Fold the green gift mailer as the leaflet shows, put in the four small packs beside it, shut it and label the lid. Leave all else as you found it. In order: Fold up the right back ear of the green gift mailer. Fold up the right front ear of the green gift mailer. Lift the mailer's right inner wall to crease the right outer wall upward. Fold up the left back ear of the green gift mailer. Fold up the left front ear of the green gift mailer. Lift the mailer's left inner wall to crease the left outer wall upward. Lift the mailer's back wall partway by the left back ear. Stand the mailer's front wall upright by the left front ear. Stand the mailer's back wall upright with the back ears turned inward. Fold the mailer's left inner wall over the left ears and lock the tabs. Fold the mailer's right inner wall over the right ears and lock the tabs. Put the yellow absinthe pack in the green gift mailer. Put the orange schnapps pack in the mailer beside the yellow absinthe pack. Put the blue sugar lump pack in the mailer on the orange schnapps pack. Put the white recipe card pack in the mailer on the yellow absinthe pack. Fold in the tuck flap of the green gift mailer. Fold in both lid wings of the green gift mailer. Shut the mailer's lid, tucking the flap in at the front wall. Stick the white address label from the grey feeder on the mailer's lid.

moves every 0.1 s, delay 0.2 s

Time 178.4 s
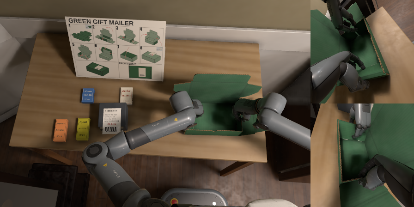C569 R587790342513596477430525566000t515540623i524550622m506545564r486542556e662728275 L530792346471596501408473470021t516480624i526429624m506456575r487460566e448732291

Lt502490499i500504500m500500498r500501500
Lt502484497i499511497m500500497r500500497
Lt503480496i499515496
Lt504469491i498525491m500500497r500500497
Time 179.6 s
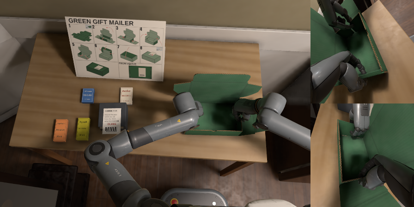C569 R587790342513596477430525566000t516539623i524550622m506545564r486542556e662728275 L529793346466594502410468472000t515471621i524452618m506456567r486453562e449733292

L499502500m500499498
L499501500
L499501500
L498501500
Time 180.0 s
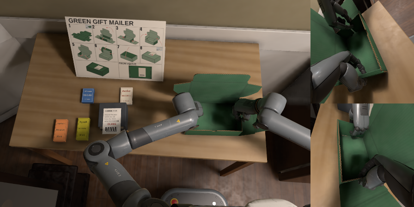C569 R587790342513596477430525566000t516539623i524550622m506545564r486542556e662728275 L529793346466594502409468472000t515470621i524451618m506456564r486452562e448732291

hold
L498501501
hold
hold
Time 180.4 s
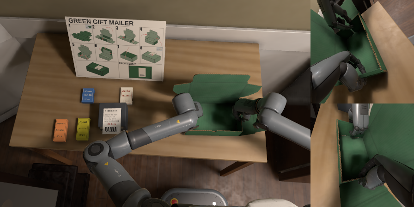C569 R587790342513596477430525566000t516540623i524550622m506545564r486542556e662728275 L528793345466594502409468472000t515470621i524451619m506455563r486452563e448732291

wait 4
Rt511521491i499488494 L500498502499497493500t505470487i500506497
L501495502499497485500t504474490i500502499
Ri499487494 L500493502499497482500t503476491i500498501
L499491503499497481500t504477492i501496502
R501507498 L499490504499497480500t504477492i500496502
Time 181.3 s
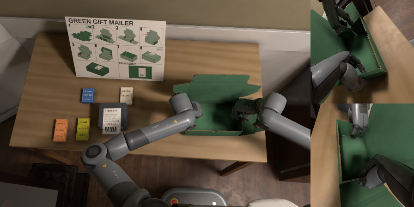C569 R587790342513596477429525566000t516540623i524550622m506545564r486542556e662728275 L529792345475597502407476472002t514471622i524451618m506455563r486452563e446732288

L498491503499497479500t505476493i500497502
R501505498 L498494503499497481500t505476493
R500502497 L501499501499498484500t506473492i500509498r500501499
R500500497 L503503501500499490500i499511496r500501499
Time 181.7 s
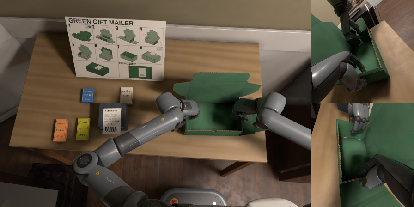C569 R587790342513596477430525566000t516540623i524550622m506545564r486542556e662728276 L529789345499600500404499471006t513472622i524444622m506454563r486453562e440732281

R500498498 L503507500t505477493
L503510500t506477492i500507497r500501499
L502513500t506478493i500505498r500501499
R500501502 L502513500t506480494i499510496r500501498
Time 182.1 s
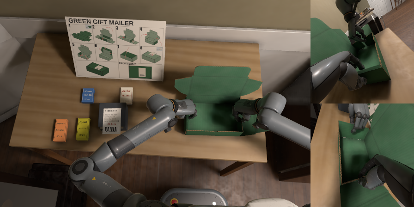C569 R587789341513596476430526566000t516540623i524550623m506545564r486543556e662727276 L529789345513599501405512471002t513469622i524446622m506454562r486455560e438733277

hold
hold
Li499508496r500501498
R499502503 L501513499
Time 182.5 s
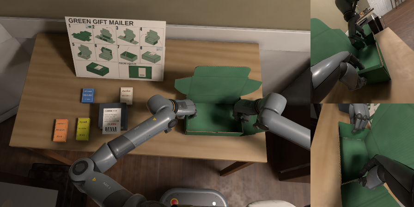C569 R587789341513596476430526566000t516540623i524550623m506545564r486543556e662727275 L529789346512599502405512471002t513469623i524448622m506454562r486456559e438733277

hold
Lr500501499
hold
R500503502
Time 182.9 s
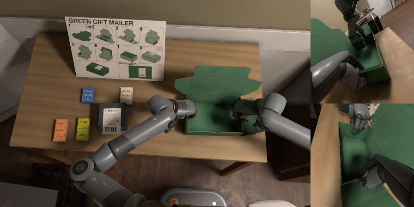C569 R586789341513596476430526566000t516540623i524550623m506545564r486543556e662727276 L529789346512599502405512471002t513470623i524449621m506454562r486457557e438733277

R500504502
R500505502
R500505502
R500505501
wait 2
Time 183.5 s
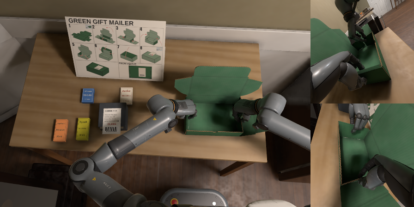C569 R586789341513596476430526566000t516540623i524550623m506545564r486543556e662728276 L529789346512599502405512471002t513470623i524449621m506454562r486457557e438733277

L499509499t507469488i499516490m500501502
Rt512522491 L497504498497500498500t509460481i498524483
L497501498497500497500t509460480i498525483
L498498499498500496500t510459480i498526483
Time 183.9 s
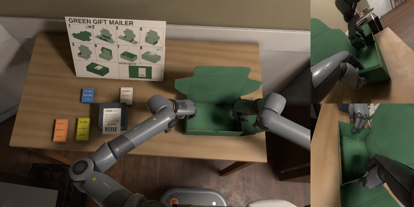C569 R586790341513596476430526566000t516540623i524550623m506545564r486543556e662728276 L529789345512599501405512471000t513468622i524450621m506453563r486457557e438733277

L498497499499500494500
L498495500499499492500i498527482
L499496501499499492500t510462480i498528480
L500498500499500493500
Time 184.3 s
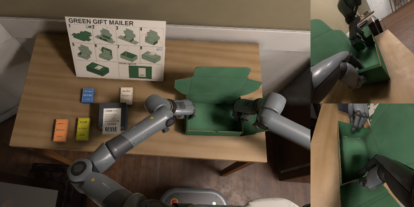C569 R586790341513596476430526566000t516539623i524550622m506545564r486543556e662728275 L528789345517599500406516471000t513466622i524449622m506453564r486457557e437733276

hold
hold
hold
L501501500499500501500
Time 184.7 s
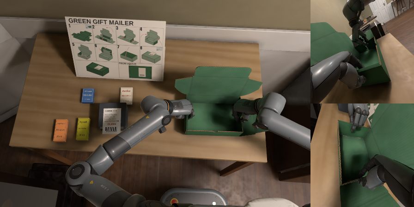C569 R586790341513596476429526566000t516539623i524550622m506545564r486543556e662728276 L528788345523597500407522471000t512465622i524449622m506453564r486457557e436733274

R501505499 L502503500499500503500
L503505500499500505500
R501506499 L503506500500501505500e503497507
L503508500499501504500
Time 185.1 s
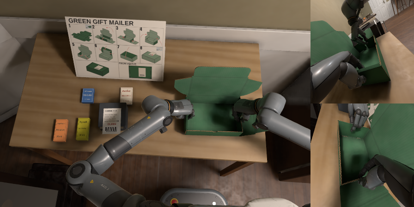C569 R586790341513596476429526566000t516539623i524550622m506545564r486543556e662728276 L528789345520598500406519470000t513465622i524449622m506454563r486457556e436733274

L503510499499501503500
L503512499
R501506499 L502514499498501501500t509461479m500501501
L502514499
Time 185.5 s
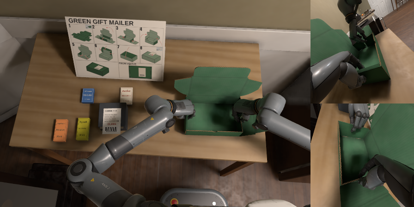C569 R586790341513596477429526566000t516540623i524550623m506545564r486543556e662728276 L528789345515599502406515470000t513465622i524449622m506454562r486458556e437732276

R502506499
hold
hold
Lt507470487i498521487
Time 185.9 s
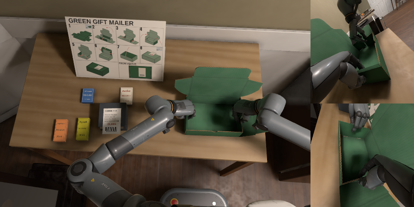C569 R586790341513596477429526566000t516540623i524550623m506545564r486543556e662728275 L528789345514599502406515470000t513465622i524449622m506454562r486457556e437732276

Lt502489497i499508496m500500501
R500505501 L501514499t500501500i500499500
Lt500501500i500499500
Lt500501499i500498500m500500501
Lt500501499i500498500m500500501r500500501
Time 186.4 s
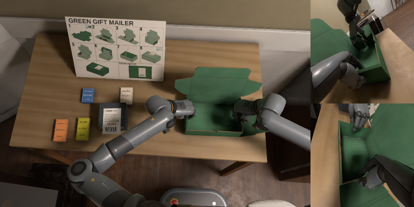C569 R586790341513596476430526566000t516540623i524550623m506545564r486543556e662728275 L528789345515599502406515471000t512467623i524449622m506454562r486458556e437732277

Lt502505500i501493501m500501503r500501502
R501505500 Lt504505501i501489502m500501505r500501507
Lt505504501i501487502m500503510r500501508
Lt503501501i501488502m500501511r500500512
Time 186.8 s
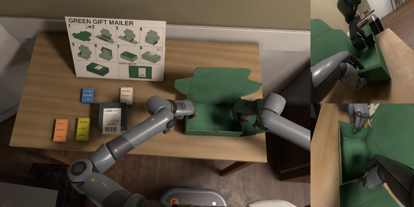C569 R586790341513596476430526566000t516540623i524550623m506545564r486543556e662728275 L529789345515599503406515471005t512471622i524444622m506454562r486458555e437733276

Li501491501m500501513r500500509
Lt500499500i500500501m500498516r500500505
Lt501494499i500505499m500499511r500501500
Lt501485496i499516496m500498507r500500497
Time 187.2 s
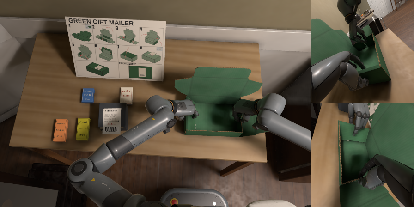C569 R586790341513596476430526566000t516540623i524550623m506545564r486543556e662728275 L529789345515599502405515471015t517474624i526429625m506457565r487459567e437732277

Lt501490498i499510497m500498503r500500497
Lm500498503r500500497
Lt501491498i500503499m500499503r500500497
Lt501490498i500505499m500500503r500500497
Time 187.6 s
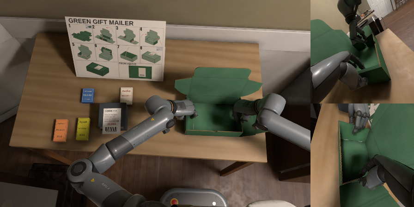C569 R586790341513596476430526566000t516540623i524550623m506545564r486543556e662728276 L529789345515599503406515471006t517470623i525438623m506457566r487459566e437732276

Lt501488497i499506499m500500502r500500497
Lt501487497i499506499m500500501r500500497
Lt501490498i500502500m500499500r500500497
Lt501493498i500499500r500500497
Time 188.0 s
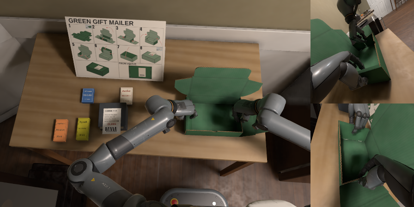C569 R586790341513596476430526566000t516540623i524550623m506545564r486543556e662728275 L529789345515599502405515471006t516470623i525439623m506456565r487460562e437732277

Lt501495499i500496501m500501501r500499498
R501505500498500500500 Lt501497499i500495501m500502503
R501504499496500500500 Lt501497500i500495501m500502505r500499501
R500504498495500500500 Lt501498500m500502506r500500503
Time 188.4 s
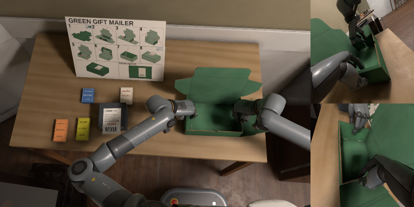C569 R586790341513596476430526566000t516540623i524550623m506545564r486543556e662728275 L529789345514599502405514471008t516471623i525439623m506454563r487459559e437732277

R500504497495500500500 Lm500501507
R500504497496500499500 Li500499500m500501508r500501503
hold
Lt502495499i500501500
